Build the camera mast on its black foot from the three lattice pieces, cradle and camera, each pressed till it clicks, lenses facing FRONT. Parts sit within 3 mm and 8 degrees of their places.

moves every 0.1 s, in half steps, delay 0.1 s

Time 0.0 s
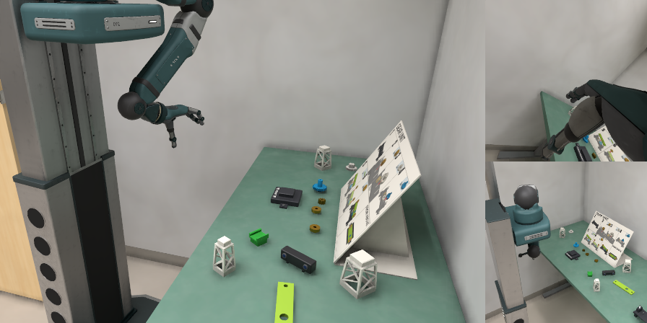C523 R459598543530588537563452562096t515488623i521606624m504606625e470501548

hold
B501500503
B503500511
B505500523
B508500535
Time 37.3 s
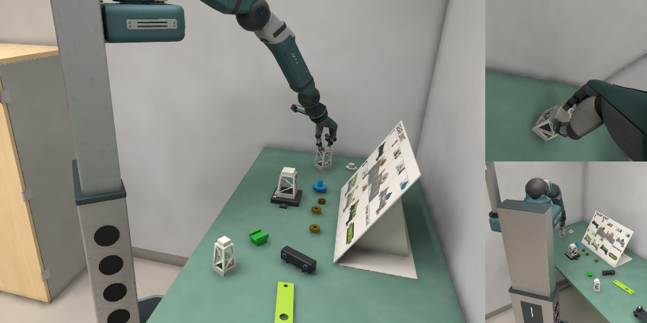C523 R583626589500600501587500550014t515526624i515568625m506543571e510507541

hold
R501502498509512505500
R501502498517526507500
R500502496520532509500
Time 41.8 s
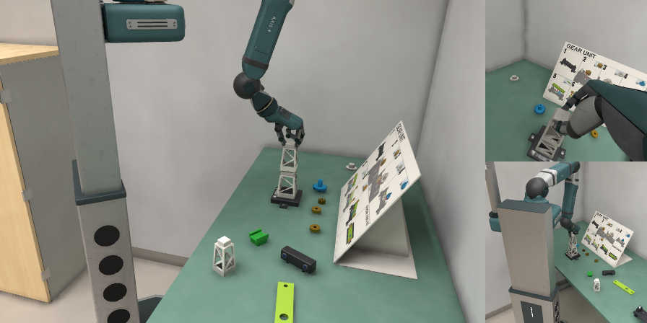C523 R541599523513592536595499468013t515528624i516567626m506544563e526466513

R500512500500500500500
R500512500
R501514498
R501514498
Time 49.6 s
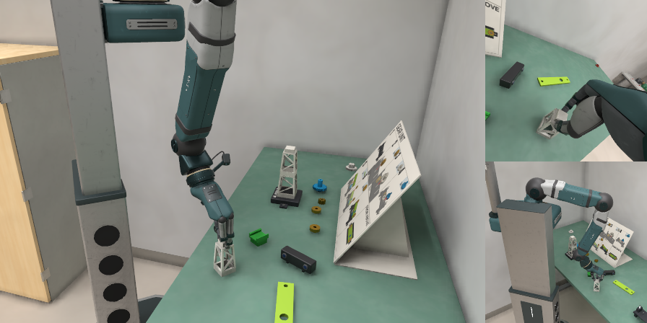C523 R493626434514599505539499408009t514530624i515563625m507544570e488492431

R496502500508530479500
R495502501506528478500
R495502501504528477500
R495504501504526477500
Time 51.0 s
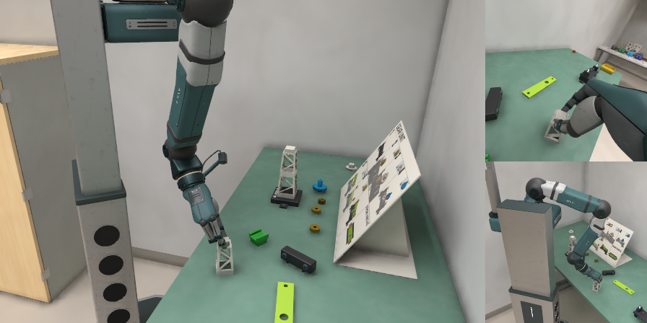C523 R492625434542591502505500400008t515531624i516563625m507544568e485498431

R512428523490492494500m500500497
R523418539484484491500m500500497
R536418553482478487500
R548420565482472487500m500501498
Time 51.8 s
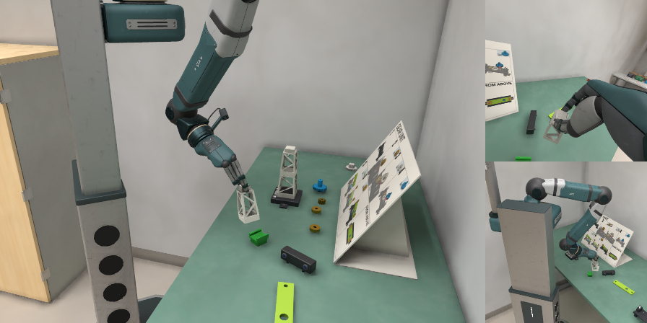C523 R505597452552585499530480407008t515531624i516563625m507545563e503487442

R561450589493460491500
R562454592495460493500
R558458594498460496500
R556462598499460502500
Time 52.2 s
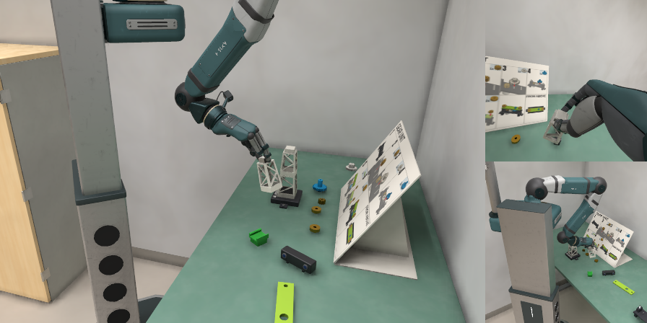C523 R517586469556582509553472420008t515531624i516563625m507545563e517481461

R553466600502460508500
R551468604502462513500
R546472603503462515500
R543476604501464519500
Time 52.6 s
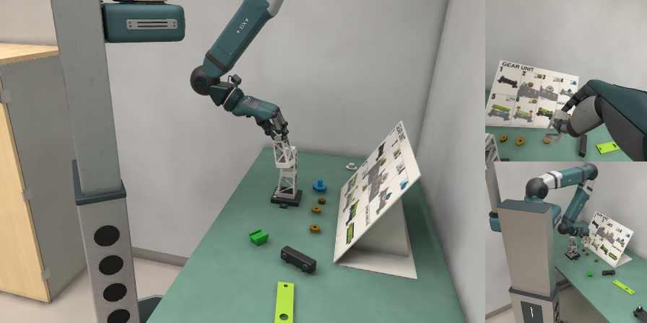C523 R528579489547585524575476438008t515531624i516563625m507545563e525467482

R540482602501466522500
R536486600500468523500
R533494591499472522500
R528500579497476521500
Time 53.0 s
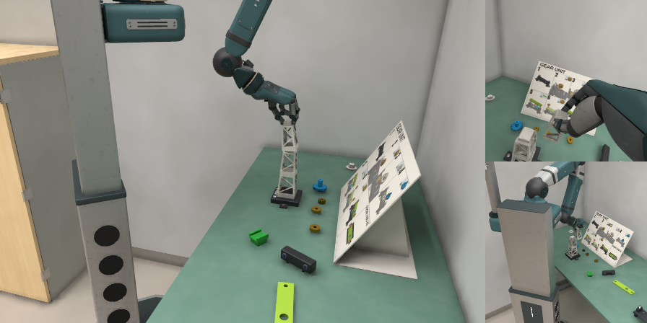C523 R536576510528590533590488458008t515531624i516563625m507545563e523450502

R523510560497482517500
R516514540497488512500
R509512519
R503504506
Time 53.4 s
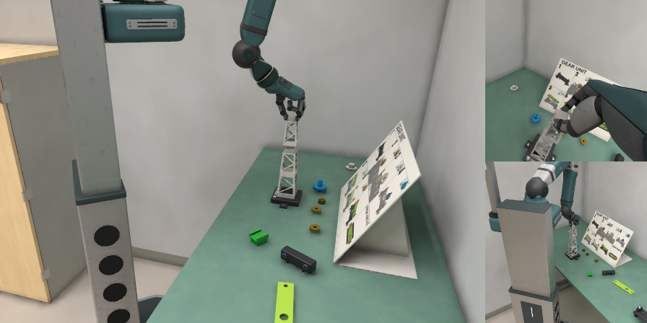C523 R540578523512593534596499471008t515531624i516563625m507545563e520443512

hold
hold
R499506497507508500500
R497512494510514499500
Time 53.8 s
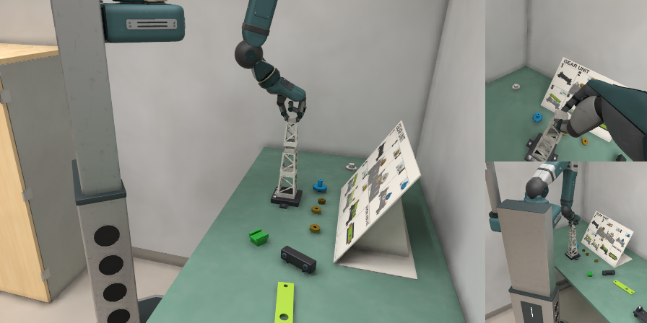C523 R541579523511593535595500469008t515531624i516563625m507545563e520444512

R497512494508510498500
R499510497
R501510498
R500512500
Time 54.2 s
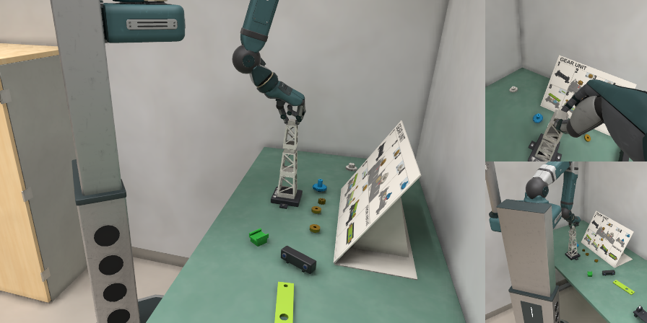C523 R541581523514591538594500465008t515531624i516563625m507545563e521447512

R500512500
R500514500
R498514499
R500512500
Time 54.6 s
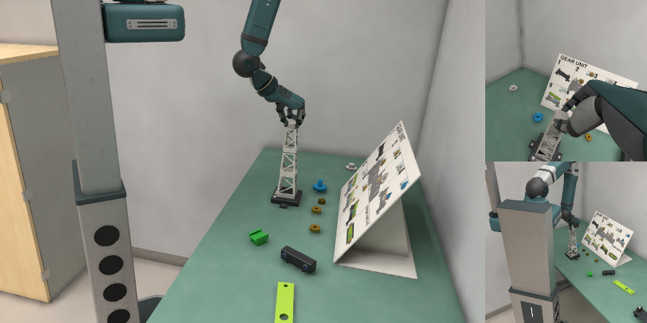C523 R541583523514591538594500465008t515531624i516563625m507545563e522450512

R500510500
hold
hold
R500502500
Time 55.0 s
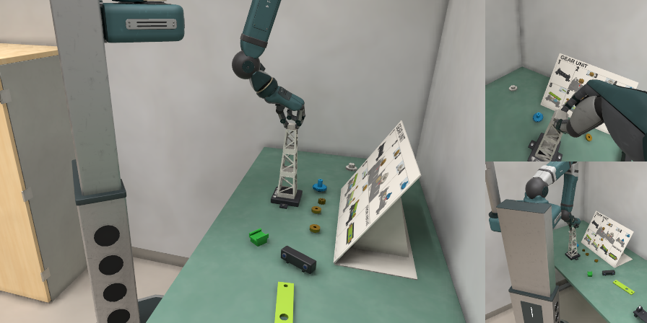C523 R541584523515591538594499465008t516531624i516562625m507545563e523451512

R498496499
hold
R501496498
hold
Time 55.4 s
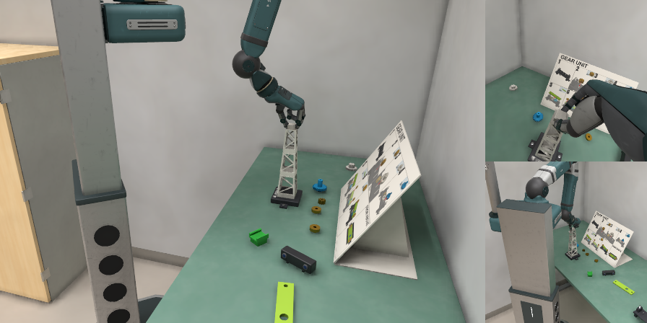C523 R540584523514591538594500465008t516531624i516563625m507545563e522450512

hold
R500500500t500507498i500494498
Rt500501500i500501500
Rt500498500i500502500
Rt500496500i500504500
R501502498t500491500i500508500m500500502
Ri500508500m500499506
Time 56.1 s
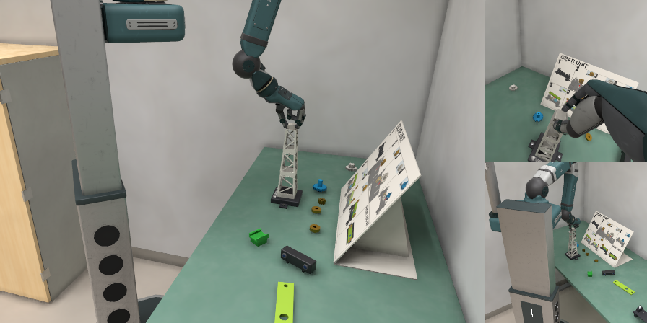C523 R541584523514591538594500465012t516528625i516565625m507545563e523450512

R500500500t500495500i500505500m500500506
Rm499500506
R497494498t500494500i500506500m499499505
R489480487499504497500m500499504
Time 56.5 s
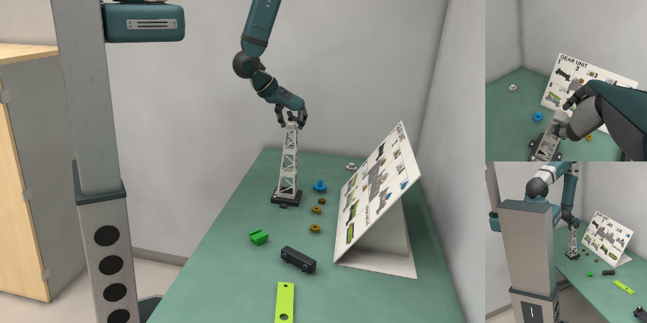C523 R541584523514591538594500465022t515521624i516572625m507545570e523450512

R479470472501506491500m500499503
R466478448499512481500
R455496430499516474500m500500501
R452514419497520470500
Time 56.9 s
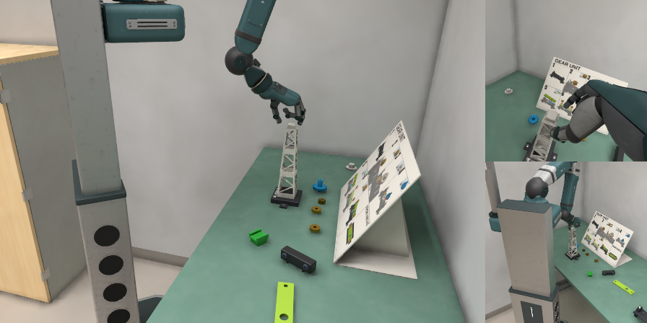C523 R537579517522590537592494461030t515516625i516578625m506543574e523450508

R452528416494522471500
R451540413493526473500
R451550413493528477500
R454558415491528483500
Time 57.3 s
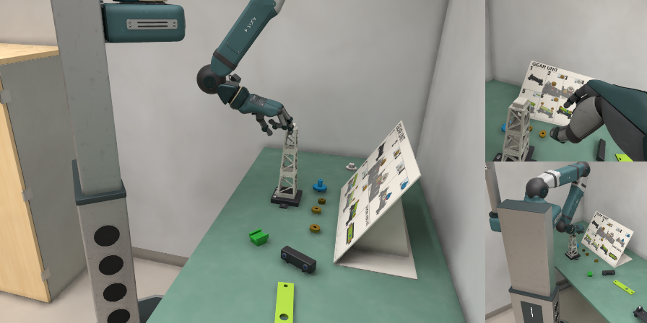C523 R528584500544585529582475448030t515515625i516578625m506543574e527472492

R457562419492528490500
R460566421495528501500
R466570424497526512500
R473572427500524523500
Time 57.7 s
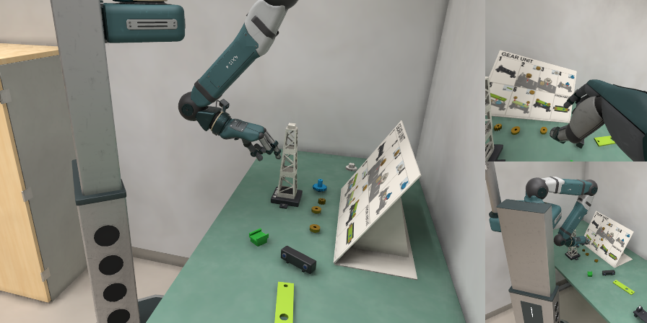C523 R520596483554583515568467435030t515515625i516578625m506543574e521493475

R479572432505520531500
R489568440509518533500
R495564446512514535500
R501560454513510533500
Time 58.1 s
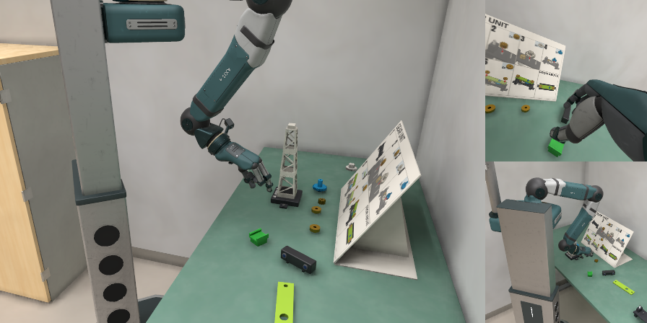C523 R515613469537592511562484423030t515515625i516578625m506543574e514494459

R502550464512506530500
R502528480508502518500
R501508491
hold
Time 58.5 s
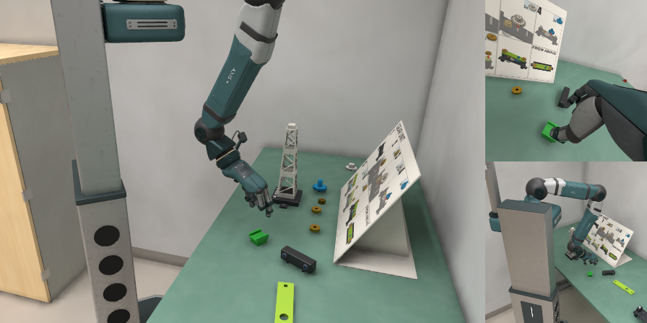C523 R515622463523596517561500421030t515515625i516578625m506543574e513491456

hold
R498502499
R500514500e500512500
R500530500e500530500
